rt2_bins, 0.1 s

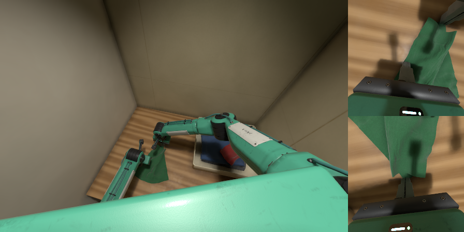R 556 3 13, 2 -1 -100, 41 91 0, 1. L 461 130 15, 23 -10 -97, -40 -92 0, 0. Base. Head -9 52. Camera 129 -11 880, 61 -9 -79, -15 -99 0

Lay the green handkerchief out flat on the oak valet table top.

0 126 124 128 128 128 128 242 128 128 128 129 129 127 255 128 128 128 128 128
